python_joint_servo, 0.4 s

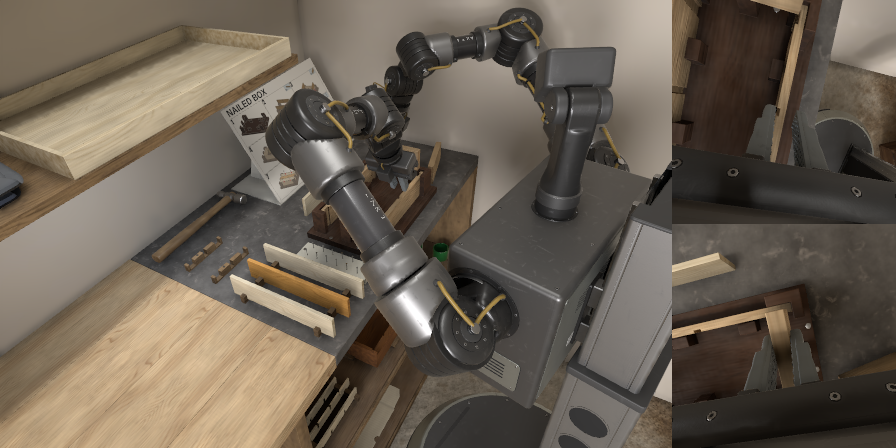R joints 125 30 -112 98 -72 14 -34, 600 -225 935, 31 6 -95, 21 -98 0, 15. L joints 128 -2 -110 100 -38 21 -54, 460 -124 922, 8 -41 -91, -98 -21 1, 20. Torso joints 536. Base. Camera -153 655 1589, 58 -53 -62, -72 -69 -9
right.servo_j([2.181, 0.522, -1.952, 1.702, -1.251, 0.249, -0.595])
right.gripper.move(0.015)
left.servo_j([2.227, -0.028, -1.923, 1.742, -0.665, 0.366, -0.936])
left.gripper.move(0.020)
torso.move(0.536)
base.move(0.000, 0.000, 0.000)

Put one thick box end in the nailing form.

right.servo_j([2.165, 0.524, -1.950, 1.717, -1.243, 0.235, -0.581])
right.gripper.move(0.000)
left.servo_j([2.228, -0.028, -1.923, 1.744, -0.665, 0.365, -0.935])
